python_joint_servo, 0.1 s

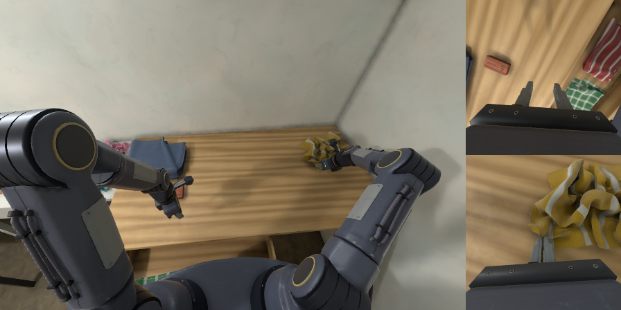R joints 44 58 6 62 12 34 -75, 598 -519 837, 47 16 -87, 33 -95 0, 2. L joints -29 33 -30 125 2 23 -69, 380 171 925, 3 -8 -100, -94 -35 0, 42. Torso joints 584. Base. Head -6 49. Camera 67 -9 1596, 65 -6 -76, -10 -100 0
right.servo_j([0.767, 1.008, 0.110, 1.078, 0.210, 0.589, -1.300])
right.gripper.move(0.002)
left.servo_j([-0.499, 0.584, -0.531, 2.187, 0.031, 0.406, -1.204])
left.gripper.move(0.042)
torso.move(0.584)
base.move(0.000, 0.000, 0.000)
head.move(-0.098, 0.851)

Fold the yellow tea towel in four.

right.servo_j([0.733, 0.951, 0.093, 1.223, 0.198, 0.512, -1.273])
right.gripper.move(0.001)
